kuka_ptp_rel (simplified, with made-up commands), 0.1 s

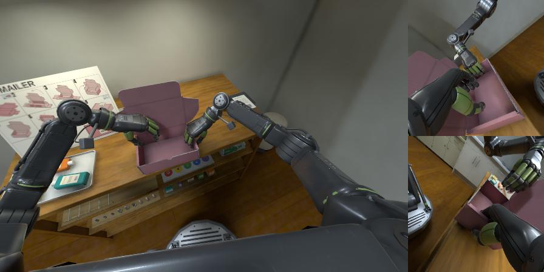R joints 56 21 -59 71 97 -78 -71, 474 -17 827, -5 12 -99, -33 94 13, 3, tips 16 45 121, 21 65 125, 4 63 125, -13 62 120, -28 62 109. L joints 37 44 -26 110 86 -81 -34, 438 161 929, 5 -13 -99, -25 96 -14, 40, tips 15 -19 125, 21 -74 125, 4 -75 125, -12 -74 121, -27 -76 109. Torso joints 399. Base. Head -7 52. Camera 98 -8 1361, 62 -7 -78, -12 -99 0

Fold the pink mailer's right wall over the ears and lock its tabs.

R: PTP_REL {A1 0.94, A2 -1.44, A3 0.26, A4 -3.34, A5 -0.31, A6 0.19, A7 -0.70}
R: GRIP(0.2)
